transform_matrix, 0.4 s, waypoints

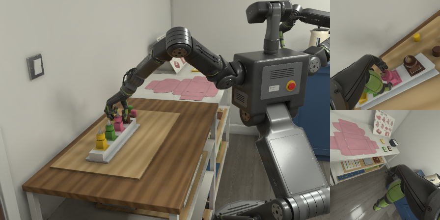R 383 -307 313, 0 0 -100, 100 0 0, 96, tips 15 -12 123, 21 106 124, 4 106 125, -13 107 122, -28 104 102. L 220 649 112, 0 -1 -100, -58 -81 1, 44, tips 15 -17 125, 23 -76 126, 7 -76 125, -10 -40 66, -22 -39 60. Base. Camera -1220 925 707, 88 -31 -36, -34 -94 -3
right matrix: 0.002 1.000 0.000 0.383 1.000 -0.002 0.001 -0.307 0.001 0.000 -1.000 0.313; gripper: 0.096; thumb: 0.015 -0.012 0.123; index: 0.021 0.106 0.124; middle: 0.004 0.106 0.125; ring: -0.013 0.107 0.122; little: -0.028 0.104 0.102
left matrix: 0.814 -0.581 0.000 0.220 -0.581 -0.814 -0.008 0.649 0.005 0.006 -1.000 0.112; gripper: 0.044; thumb: 0.015 -0.017 0.125; index: 0.023 -0.076 0.126; middle: 0.007 -0.076 0.125; ring: -0.010 -0.040 0.066; little: -0.022 -0.039 0.060
base: 0.000 0.000 0.000

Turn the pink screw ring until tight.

right matrix: 0.002 1.000 0.000 0.382 1.000 -0.002 0.002 -0.306 0.002 0.000 -1.000 0.314
left matrix: 0.991 0.133 0.008 0.220 0.133 -0.991 -0.007 0.652 0.007 0.008 -1.000 0.114; little: -0.021 -0.039 0.060
